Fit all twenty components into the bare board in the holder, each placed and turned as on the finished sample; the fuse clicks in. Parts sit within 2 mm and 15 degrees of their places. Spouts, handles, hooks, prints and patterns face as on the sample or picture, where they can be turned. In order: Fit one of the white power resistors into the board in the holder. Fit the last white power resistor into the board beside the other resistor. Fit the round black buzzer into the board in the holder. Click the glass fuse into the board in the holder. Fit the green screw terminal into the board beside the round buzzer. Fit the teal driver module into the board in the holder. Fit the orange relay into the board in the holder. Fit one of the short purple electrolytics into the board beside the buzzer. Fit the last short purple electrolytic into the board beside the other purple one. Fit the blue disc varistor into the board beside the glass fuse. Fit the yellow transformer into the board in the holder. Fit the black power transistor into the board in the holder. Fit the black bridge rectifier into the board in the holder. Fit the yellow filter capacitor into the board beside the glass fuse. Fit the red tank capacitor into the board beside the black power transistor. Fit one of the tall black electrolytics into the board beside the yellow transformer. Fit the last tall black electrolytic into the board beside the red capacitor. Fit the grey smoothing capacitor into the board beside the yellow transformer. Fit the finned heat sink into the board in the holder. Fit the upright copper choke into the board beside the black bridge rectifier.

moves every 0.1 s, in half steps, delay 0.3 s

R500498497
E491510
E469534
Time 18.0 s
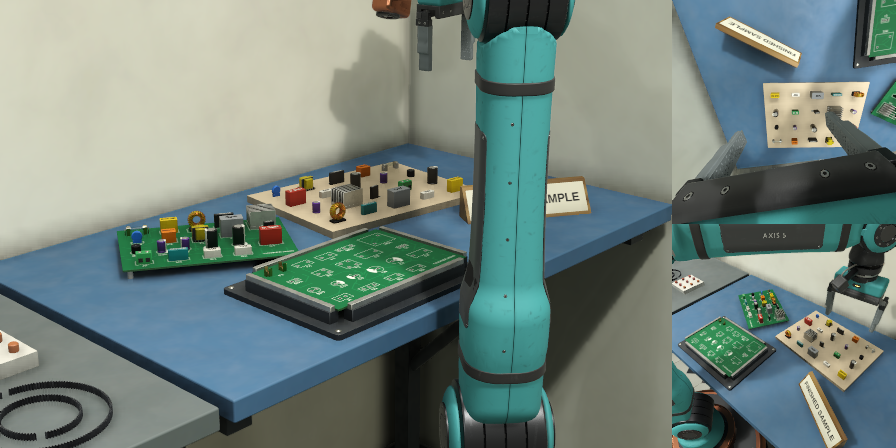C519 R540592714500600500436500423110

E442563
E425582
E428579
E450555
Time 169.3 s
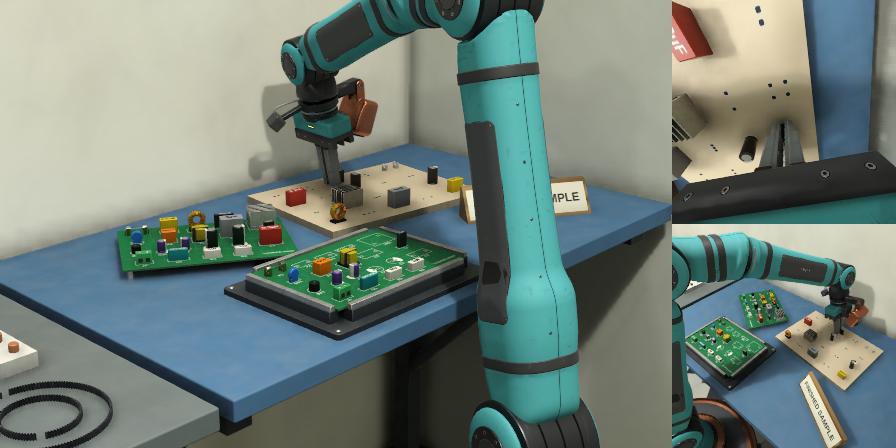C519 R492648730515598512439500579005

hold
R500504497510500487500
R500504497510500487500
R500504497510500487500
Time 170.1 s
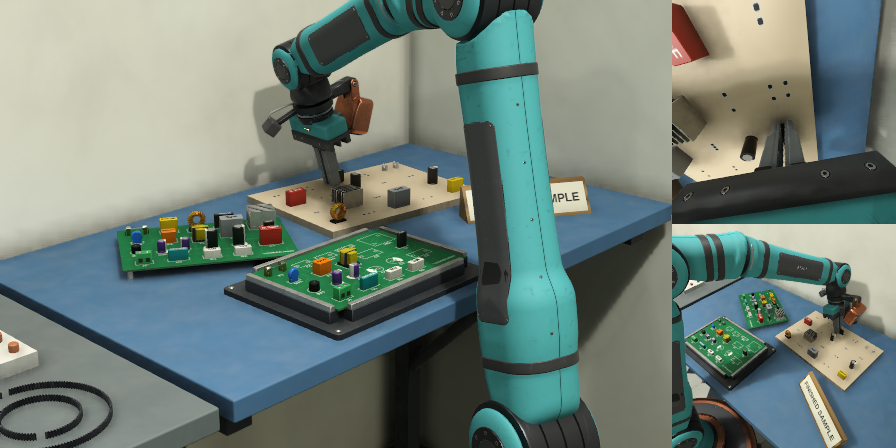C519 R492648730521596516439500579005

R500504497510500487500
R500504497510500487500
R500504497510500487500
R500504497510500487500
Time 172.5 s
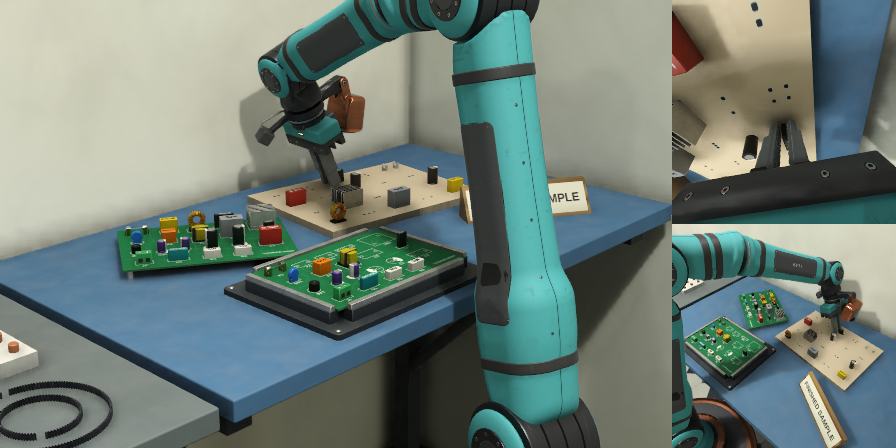C519 R492648730525595519439500579011

R501500498478500531500
R501500498484500521500
hold
R500498497498500503500
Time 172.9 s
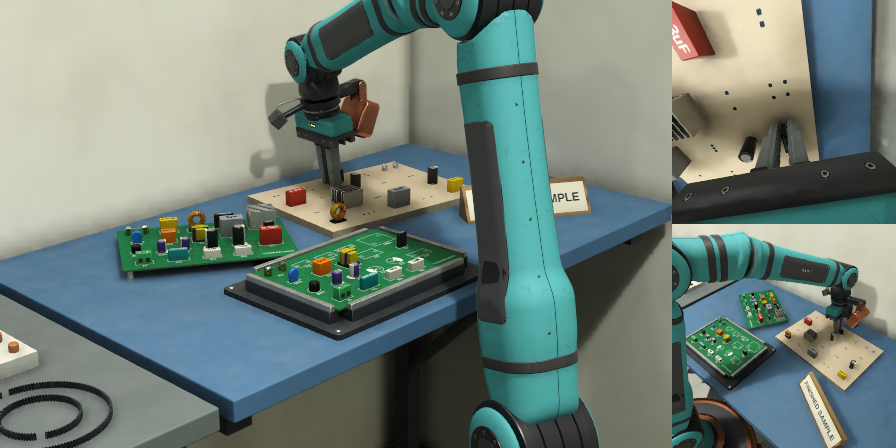C519 R492648730509599507439500579011

hold
hold
R500498497500500500489
hold
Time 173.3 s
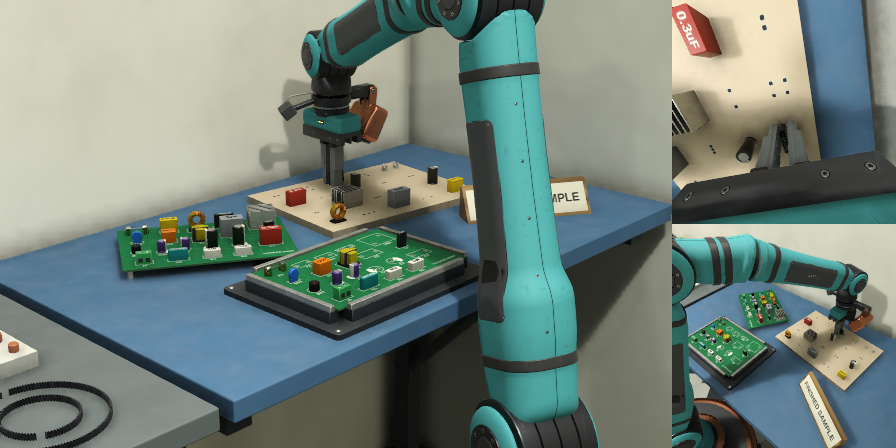C519 R492649731500600500439500579011

hold
hold
hold
hold
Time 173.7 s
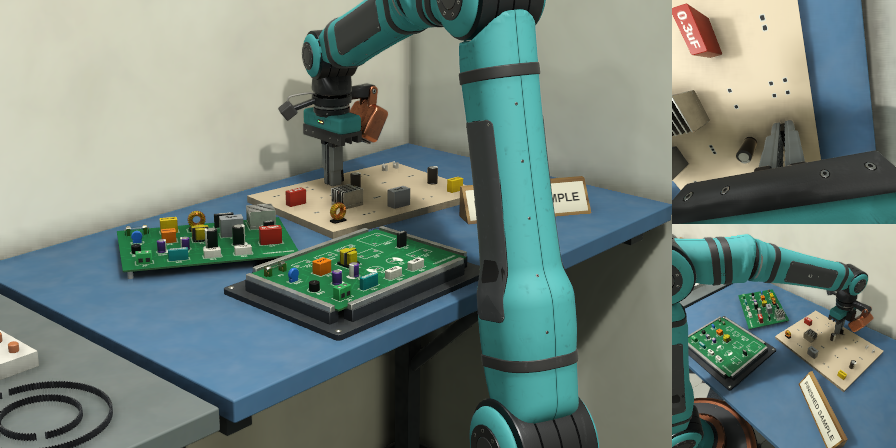C519 R492649731500600500439500579005

R501500498501500498500
R501500498502500497500
R501502498505500494500
hold
R501504498506500492500
R501504498507500491500
R501504498509500489500
R501504498510500487500
R501504498511500486500
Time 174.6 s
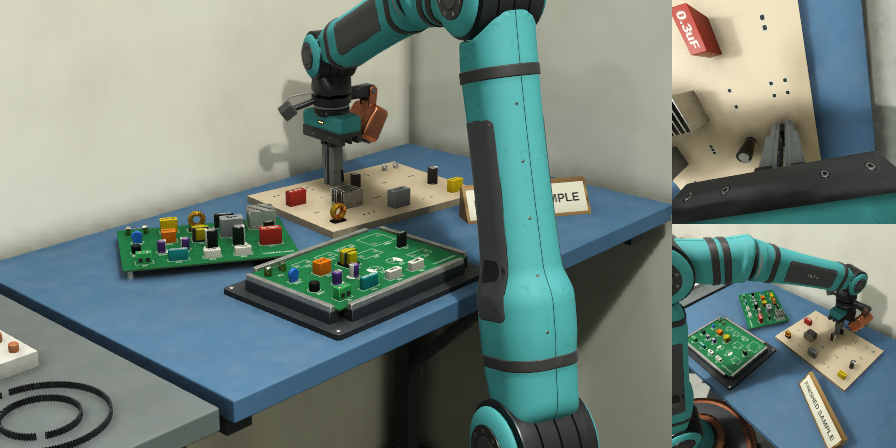C519 R492649731500600500439500579005

R501504498511500486500
R501504498511500486500
R501504498511500486500
R501504498511500486500
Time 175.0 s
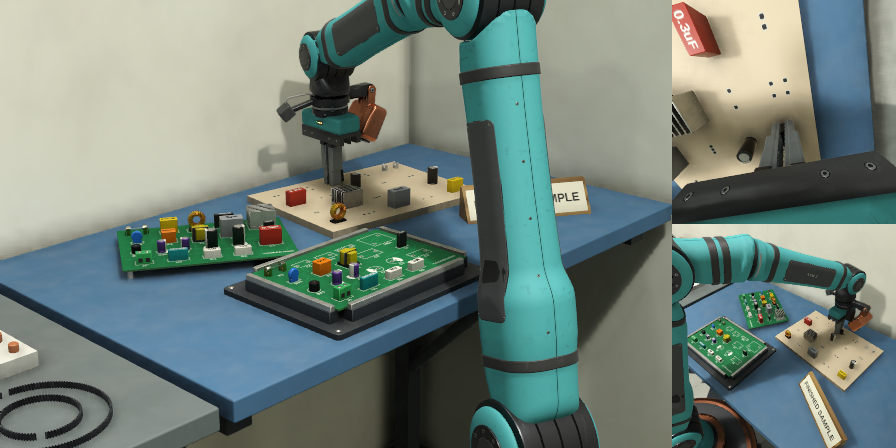C519 R492649730503600502439500579005

R501504498511500486500
R501504498511500486500
R501504498511500486500
R501504498511500486500
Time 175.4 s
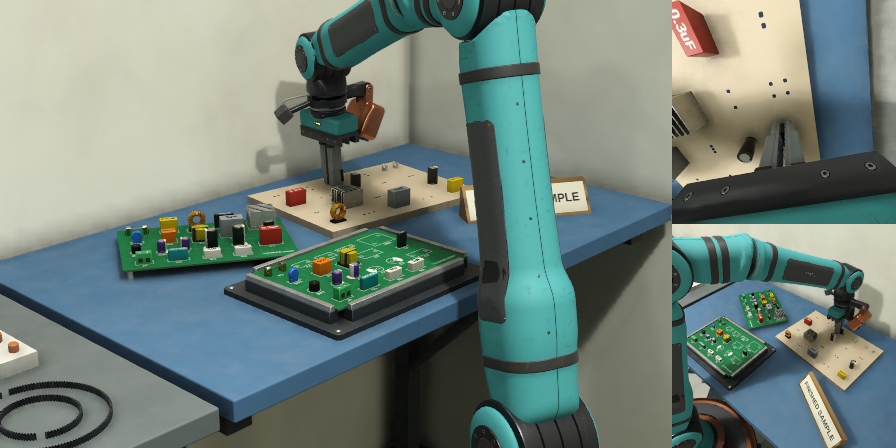C519 R492648730506600504439500579005

R500504497511500486500
R500504497511500486500
R501504498511500486500
R501504498511500486500
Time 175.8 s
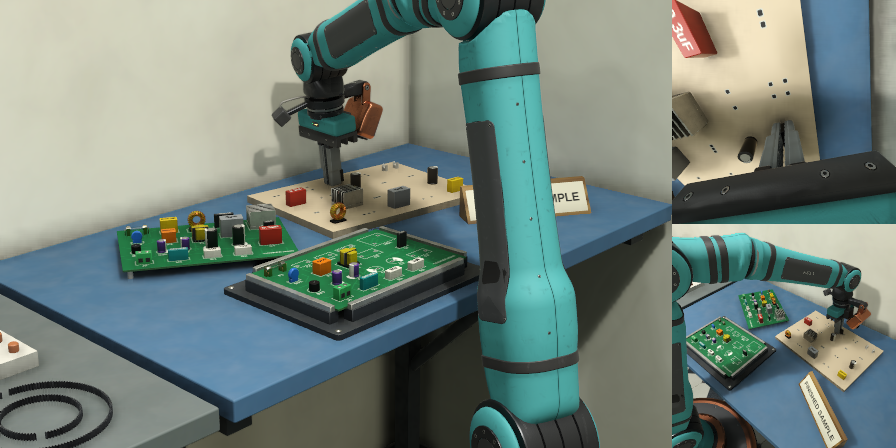C519 R492648730509599507439500579005

R501504498511500486500
R501504498511500486500
R500504497511500486500
R500504497511500486500
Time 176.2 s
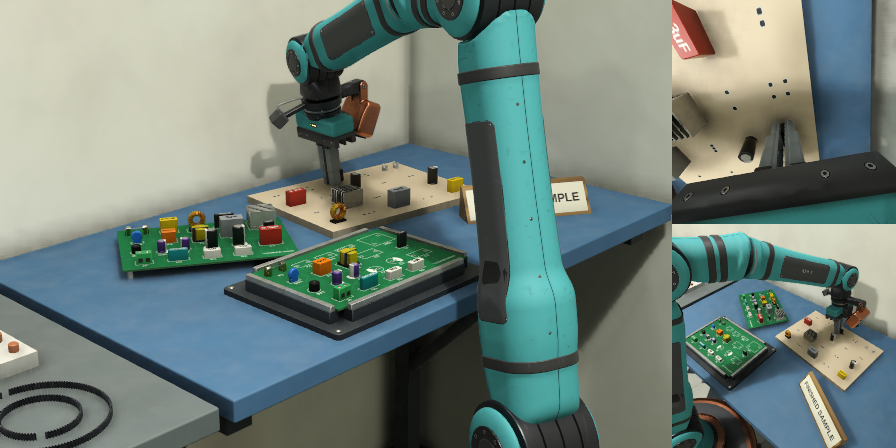C519 R492648730512599509439500579005

R500504497511500486500
hold
R501504498510500487500
R501504498510500487500
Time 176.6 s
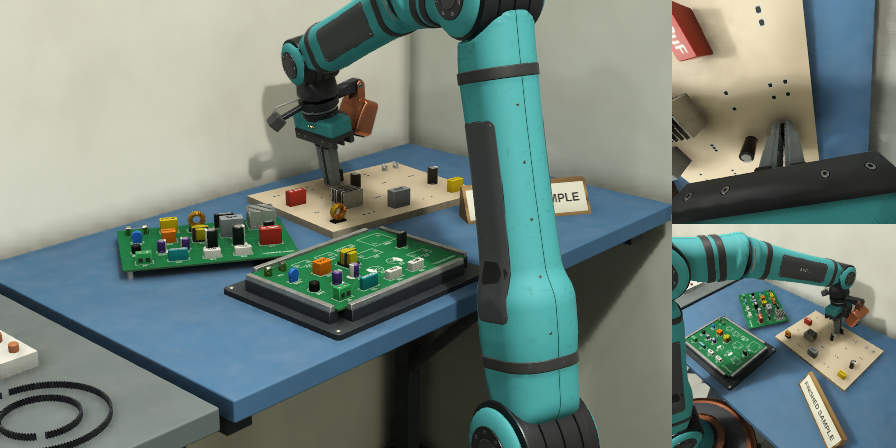C519 R492648730515598512439500579005

R501504498510500487500
R500504497511500486500
R500504497511500486500
R500504497511500486500
